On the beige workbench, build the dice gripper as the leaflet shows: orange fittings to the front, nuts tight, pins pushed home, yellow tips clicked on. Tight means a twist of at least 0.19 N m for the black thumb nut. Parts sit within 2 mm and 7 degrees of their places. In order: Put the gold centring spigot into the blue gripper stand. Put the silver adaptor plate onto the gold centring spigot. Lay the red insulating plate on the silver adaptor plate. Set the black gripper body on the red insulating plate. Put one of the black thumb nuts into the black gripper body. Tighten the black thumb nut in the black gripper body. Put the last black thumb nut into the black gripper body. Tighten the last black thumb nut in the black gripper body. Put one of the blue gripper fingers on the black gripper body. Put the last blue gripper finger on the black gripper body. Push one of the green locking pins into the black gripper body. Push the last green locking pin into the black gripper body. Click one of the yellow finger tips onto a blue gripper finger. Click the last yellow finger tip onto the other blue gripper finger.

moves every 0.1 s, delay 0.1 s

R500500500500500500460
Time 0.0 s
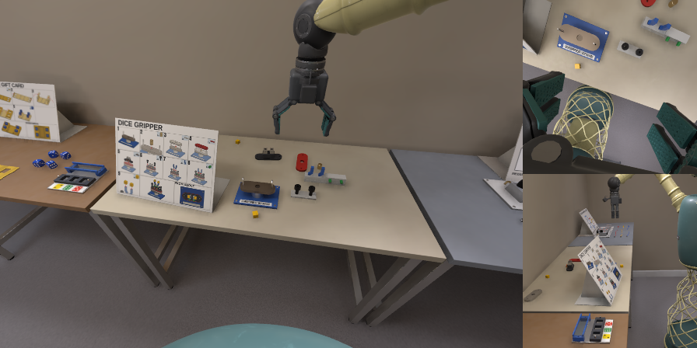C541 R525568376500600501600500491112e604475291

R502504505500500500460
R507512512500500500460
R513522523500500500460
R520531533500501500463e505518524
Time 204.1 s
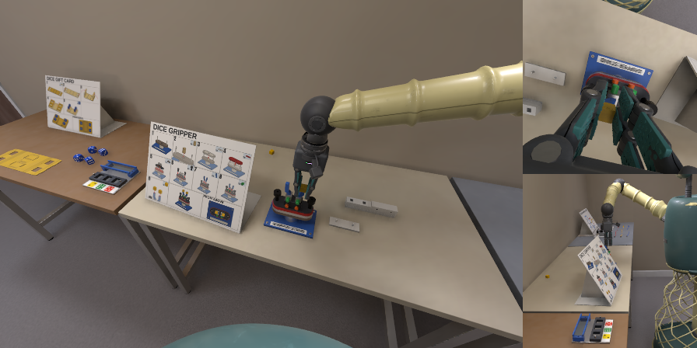C541 R530609362498600503405497531019e637518312

R500499500
R499498500
R499498500
hold
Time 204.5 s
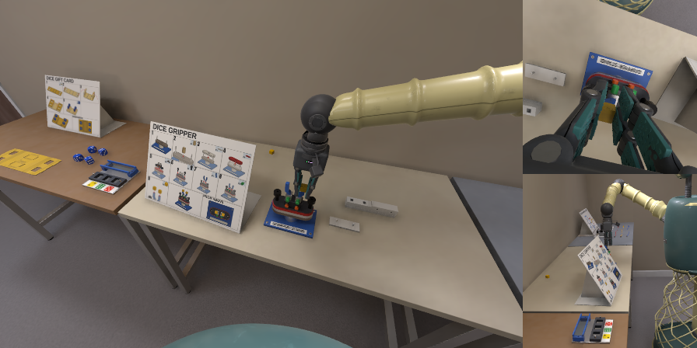C541 R530608362498600502405497531019e637519312

hold
hold
hold
hold
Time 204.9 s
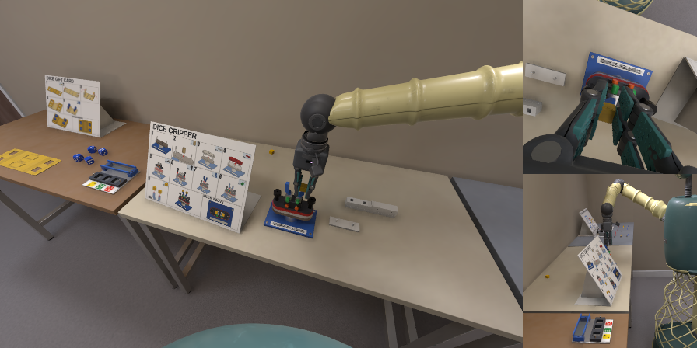C541 R530608362498600502405497531019e637519312

hold
hold
hold
hold
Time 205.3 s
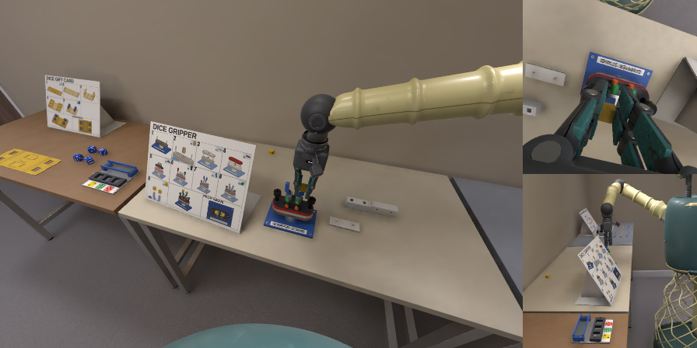C541 R530608362498600502405497531019e637519312

R500499500500501500510
R500499500500501500507
R500500500500500500500
hold
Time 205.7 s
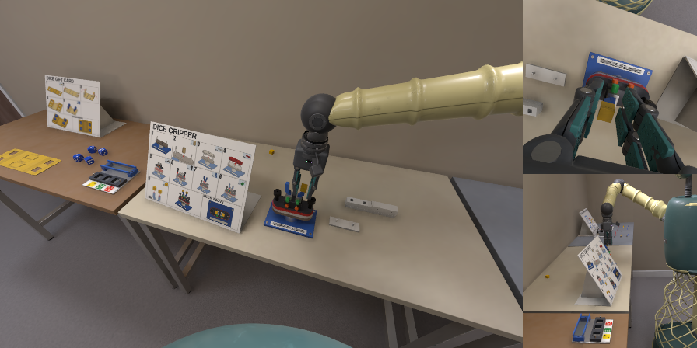C541 R530608362498600502405497532029e637519312

hold
R497500501
R493501502
hold
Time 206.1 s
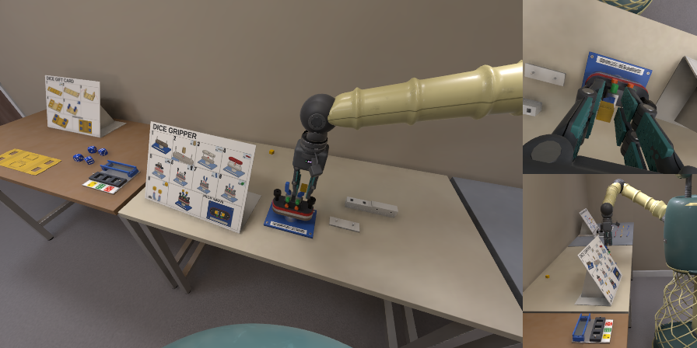C541 R530608362498600502405497532026e637519312

R497501500
R501500499
R503500499
R503498499
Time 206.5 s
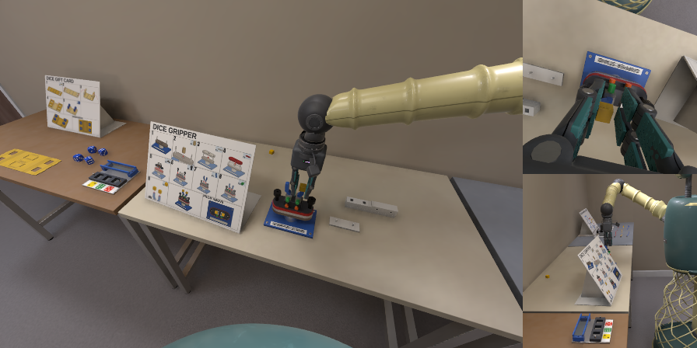C541 R529608362498600502405497532026e636518313

R503495498
R502491499
R500488500
R499483505500502500500e499496498
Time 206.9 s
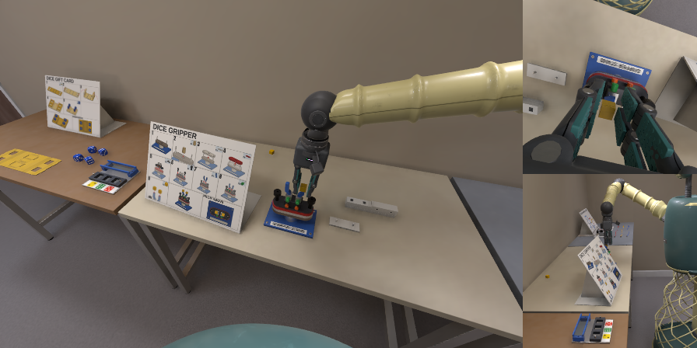C541 R530606362498600502405497532026e637518311

R498479511500504500500e496494499
R497485523499513500500e489492505
R494495536499525500500e480492513
R493505540500535499500e475492517
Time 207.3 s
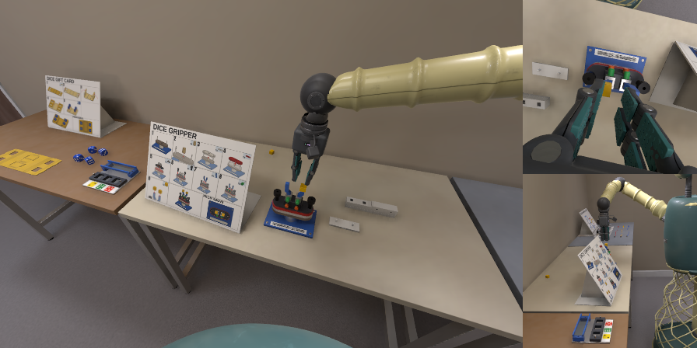C541 R529599370498600502411497545026e635515311

R494510537500542499500e474490515
R495511531500545499500e474489513
R496510528500546500500e475489511
R496511528501546500500e475489510
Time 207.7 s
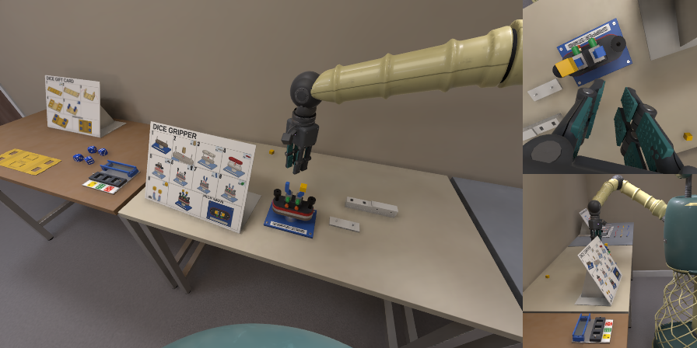C541 R527603385500600501455499589026e624511318

R496511527501546499500e473490511
R496511527500545499500e472491511
R495510527500545500500e472492511
R496510527501546500500e472493511
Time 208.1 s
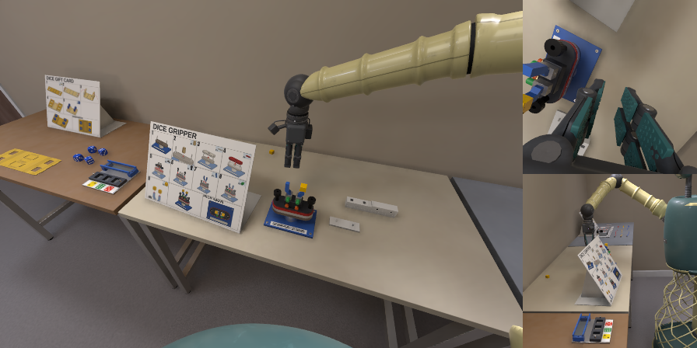C541 R525607397501600501522499597026e612507323

R496510527501546499500e471494511
R496510526500545500500
R496511526500545500500
R496511527500546500500e469497511
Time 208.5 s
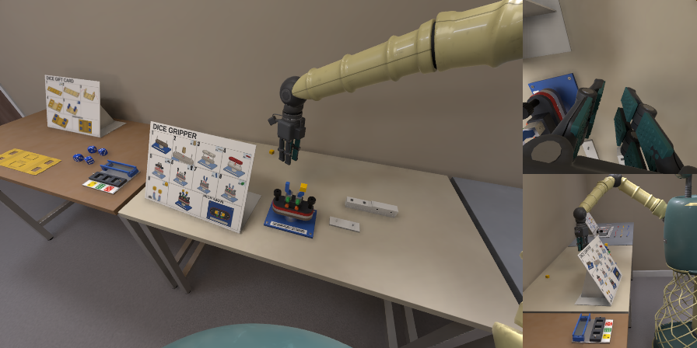C541 R524612409501600500580499560026e599505328

R495510527501545500500e470500512
R496511527501545499500e469502512
R496510527500545499500e468503511
R496510527500546500500e468504511
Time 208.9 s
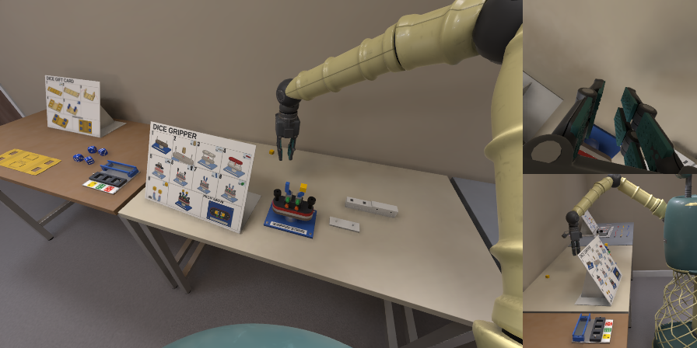C541 R522617421501600499600499496026e586505333

R496510527501546500500e468505511
R496511527501545499500e468507511
R496511527501545499500e469510511
R496511527501545500500
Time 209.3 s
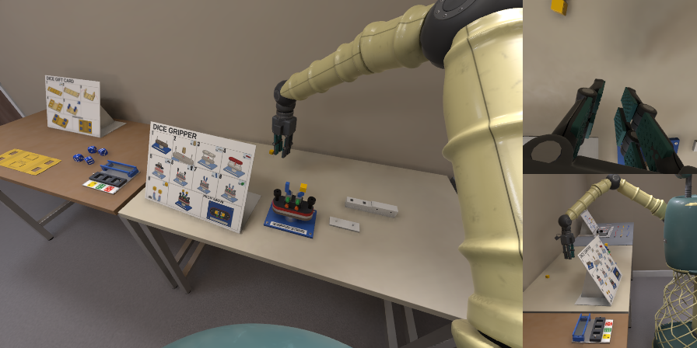C541 R520621433501600498574499433026e571508338

R496511527501545500500
R496510527501546499500
R496510527501546499500e471518512
R496511529501545499500e475524513
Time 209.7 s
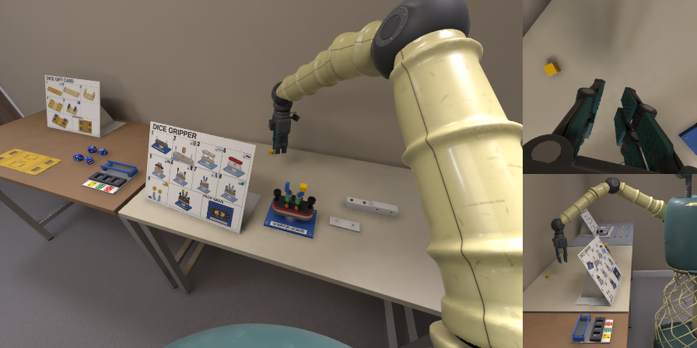C541 R518626445500600499514499401026e557514343

R497513531501545499500
R495517537501542499500
R494520543501538499500
R494523538501526500500
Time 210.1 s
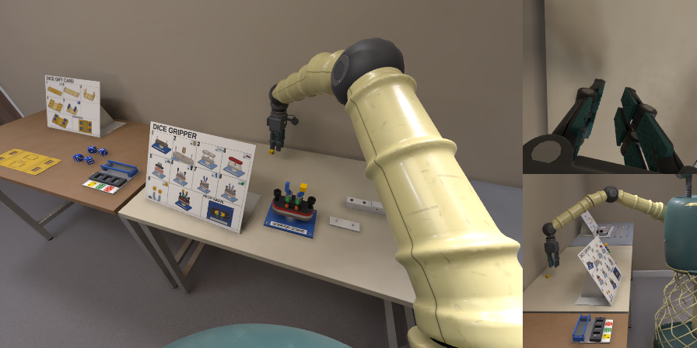C541 R516632460500600499450500413026e545528350

R496523527501512500500
R499514514
R500505504
hold
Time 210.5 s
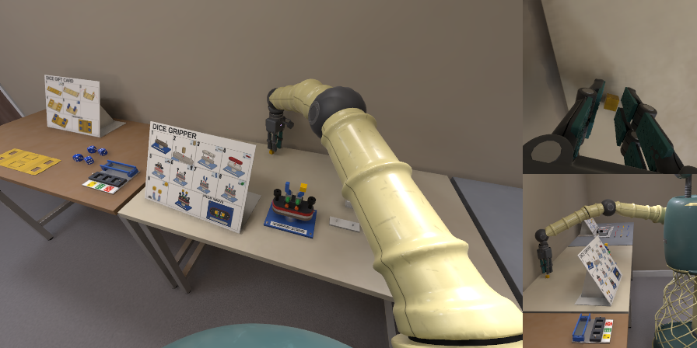C541 R515639470500600500436500423026e539549356

hold
R500500500500500500509
hold
hold
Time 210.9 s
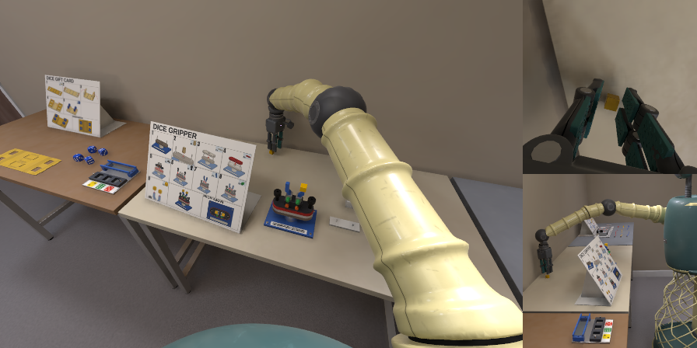C541 R515639470500600500436500423034e539549356

hold
hold
R500504497
R499510494
R499514495
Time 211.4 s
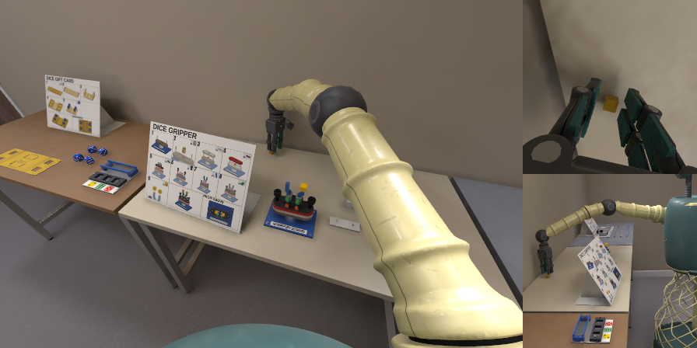C541 R515641469500600500436500423035e539549356

R499515498
R500512499
hold
hold
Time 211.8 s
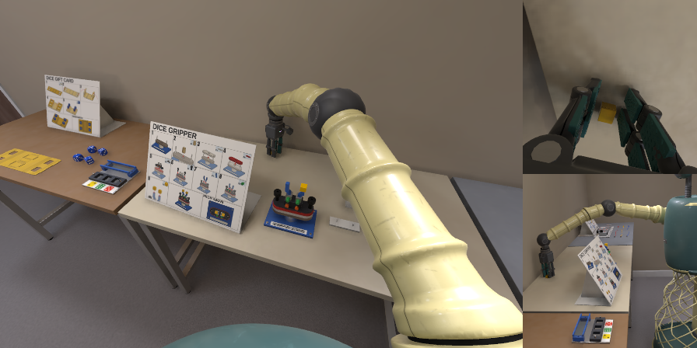C541 R514646468500600500436500423035e539550356

hold
R500500500500500500475
hold
hold
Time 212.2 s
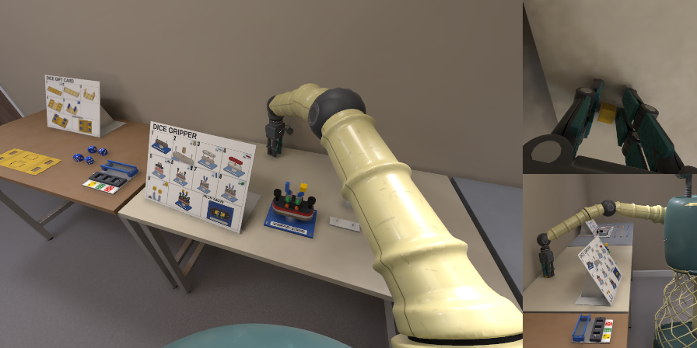C541 R515646468500600500436500423020e539550357

R499499500
hold
hold
hold
R500492500
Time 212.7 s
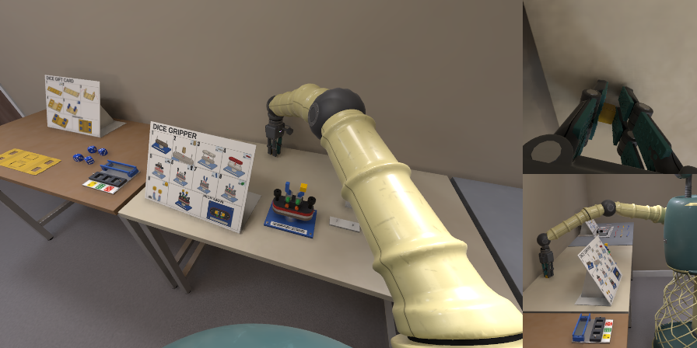C541 R514646468500600500436500423019e539550357

R500484498500499500500
R501477490500498500500e506472493
R501473479500495500500e510456488
R502470465500487500500
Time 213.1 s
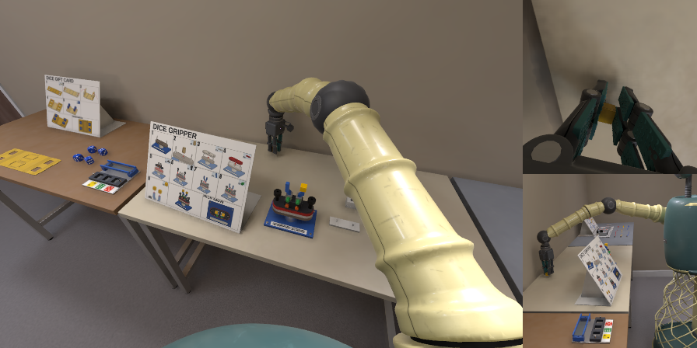C541 R515641466500600500437500422019e540544355

R502470452499478500500
R502471445498468501500
R503472442497461501500e531445471
R504473441497458500500e534451470
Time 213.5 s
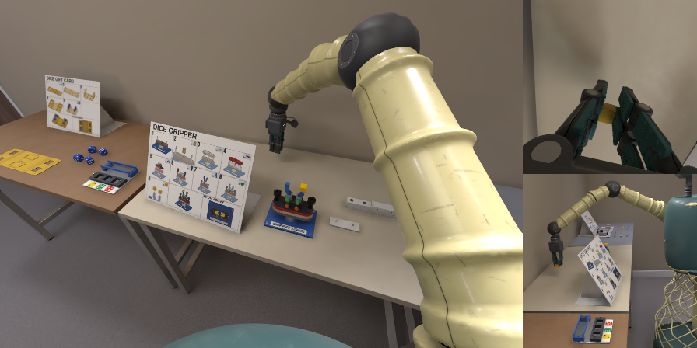C541 R516628448500600501465501406019e547517345

R504472441498457500500e534456469
R502472442498457500500e535461469
R502473442498458499500e536466469
R503473442498458499500
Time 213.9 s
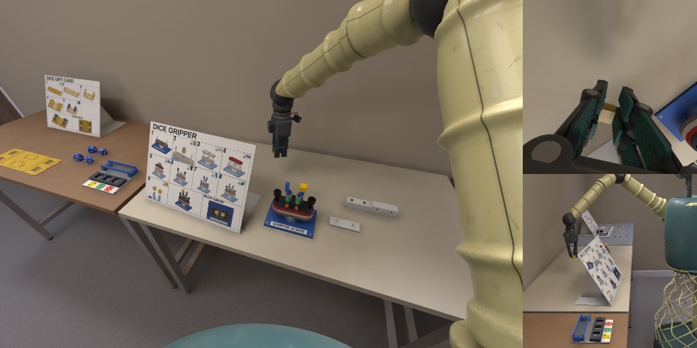C541 R517616422501600500527499404019e562496330

R504473442497457499500
R504473442498458499500e539478467
R503474442498461499500e540481467
R503479445498469499500e534484469
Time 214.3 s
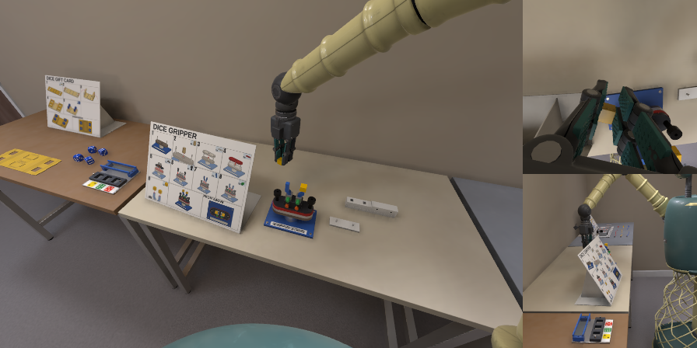C541 R519605397504600500579497439019e577483315

R503486450498479500500e526486472
R502498463499488500500e515492482
R501509478e506497494
R501512491
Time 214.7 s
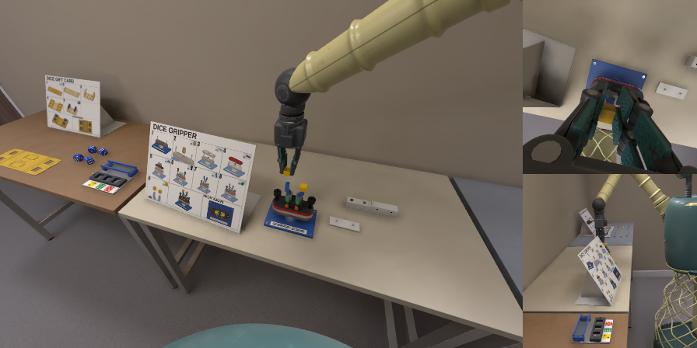C541 R520599376504600501595496469019e588476303

R500509498499500500500
R500505500
R500503500
hold
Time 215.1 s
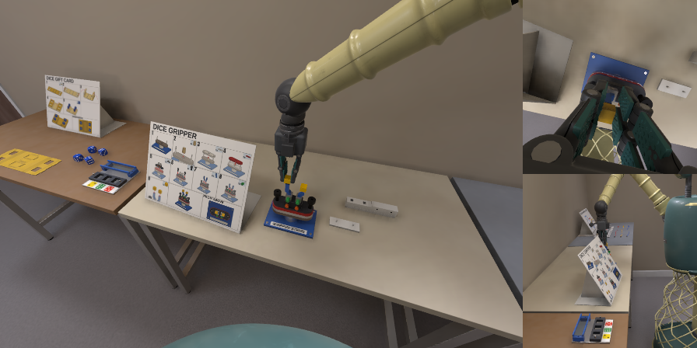C541 R520603373505600500595496470019e588477304

hold
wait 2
R500501500
R500502500501499500500
R500502500
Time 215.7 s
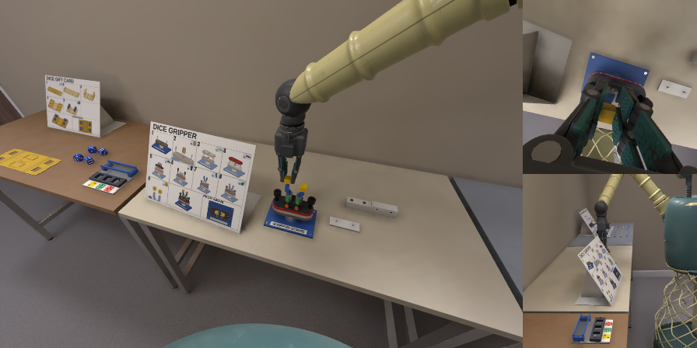C541 R520604373505600500595496470019e588477304

R500502500
R499503500
R499505500
R500505500
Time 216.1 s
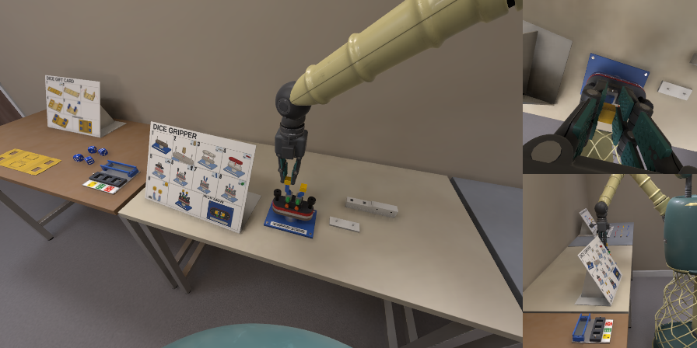C541 R520605373505600501596496471019e588477304

R500505499
R501507499
R501508500
R500507500
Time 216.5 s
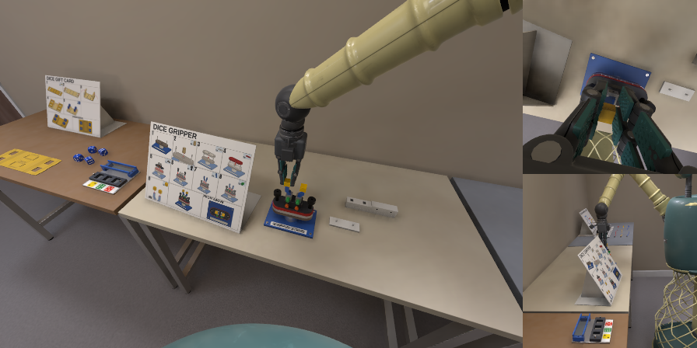C541 R520607373504600501596496471019e587478305

R500508500
R501509500
hold
hold
